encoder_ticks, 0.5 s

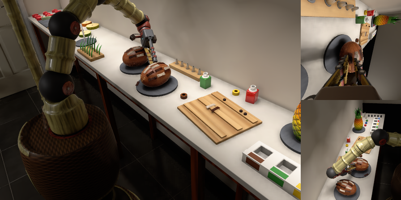R joints -37 32 26 71 -35 100 47, 526 175 954, -19 -84 -51, 10 -53 84, 18. Torso joints 129. Base. Camera 48 -921 1510, 30 77 -55, 90 -43 -11
1632,2417,2344,2857,1653,3187,2585,18,129,0,0,2048

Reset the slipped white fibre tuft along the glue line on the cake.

1670,2361,2326,2868,1717,3137,2491,18,129,0,0,2048
